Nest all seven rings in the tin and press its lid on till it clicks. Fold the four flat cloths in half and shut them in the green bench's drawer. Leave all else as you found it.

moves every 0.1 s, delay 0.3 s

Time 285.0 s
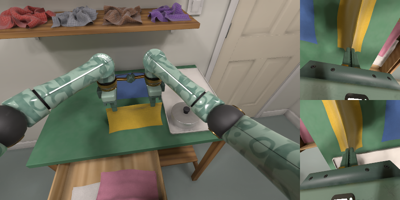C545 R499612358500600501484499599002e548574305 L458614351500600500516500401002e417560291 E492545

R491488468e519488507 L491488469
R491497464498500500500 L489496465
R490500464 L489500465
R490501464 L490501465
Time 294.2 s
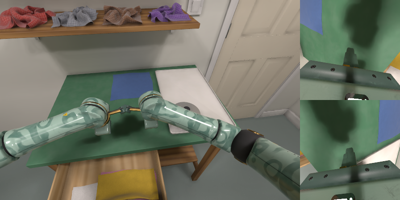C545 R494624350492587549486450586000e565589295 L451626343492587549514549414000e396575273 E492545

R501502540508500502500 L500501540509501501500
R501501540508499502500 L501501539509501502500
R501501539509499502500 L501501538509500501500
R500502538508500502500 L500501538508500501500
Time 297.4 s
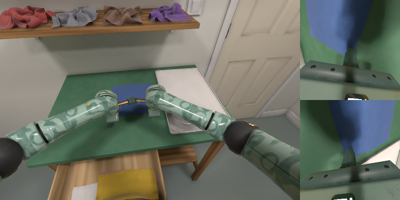C545 R498634367492587548486451586000e561584299 L454635360492587548514549414000e411577281 E492545

R506505464491500498500 L505504464491500499500
R506505463491500498500 L505504464491500499500
R506505463491500499500 L505504464492500499500
R506505464491500499500 L505504464492500499500
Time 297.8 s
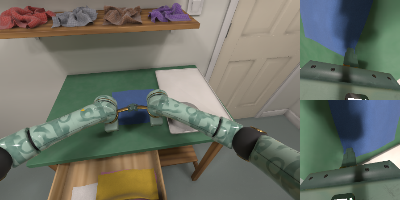C545 R500634353493592540485460590000e567587296 L456636346494592539515540409000e406578278 E492545

R505504467492500498500 L505504467492500499500
R505504470493500498500 L504504471493500499500
R504504477495500499500 L503504477495500499500
R503504484496500499500 L502504484496500500500
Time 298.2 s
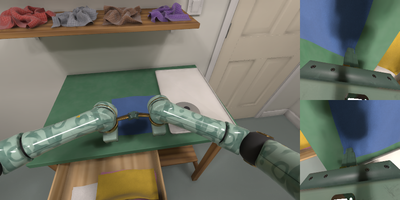C545 R502634341494595531485468594000e571589294 L458636334495595532515532406000e402579275 E492545

L501503491
R501503496 L501503495
R501503497498500500500
hold
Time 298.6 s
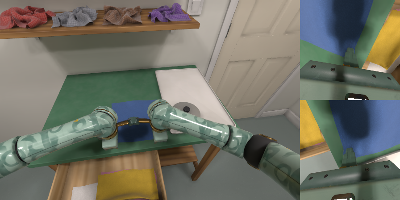C545 R503634332496597526485474595000e573590292 L459636325496597526516526405000e400579274 E492545

R501503497
hold
R501502497 L500502497498500499500
R501496498497500499500 L500496497496500499500
R500488501495500499520 L500489500495500499520
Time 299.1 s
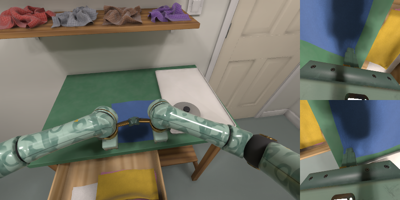C545 R503634332496597525485475596000e573590292 L459636325496597525516526405000e400579274 E492545

R498482513492500499500 L500483513493500499500
R496482523490500499532 L499482524490501499520
R494488531490500499500 L498488532490501499500
R494496533492500499512 L498496536492500499512
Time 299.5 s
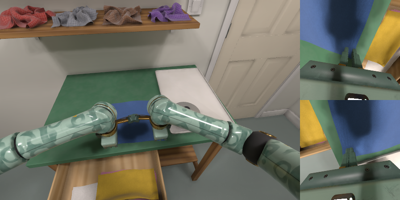C545 R503631332497598520484480597015e573589294 L459633325497598520516520403020e400578275 E492545

R494499535494500499500 L498500537493500499500
R494500534494500499500 L498500536494500499500
R495504526496500499500 L497504528496500499500
R497508519498500500500 L497508519498500499500
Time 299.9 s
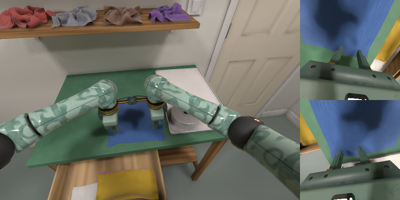C545 R501627346499600506484494599044e564581301 L458629339499600506516506401044e408572283 E492545

R499508509 L498508509
R500505503 L500505503
hold
hold
